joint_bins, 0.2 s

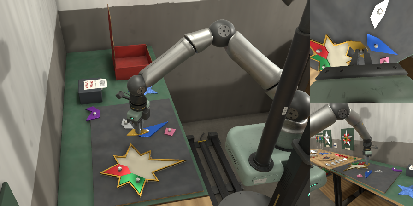R joints -44 53 49 87 -44 60 50, 197 563 83, 0 0 -100, 81 -58 0, 14. Torso joints 463. Base. Camera -705 670 960, 76 -15 -63, -18 -98 1

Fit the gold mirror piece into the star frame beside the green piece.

111 120 123 138 134 121 182 0 127 128 128 128
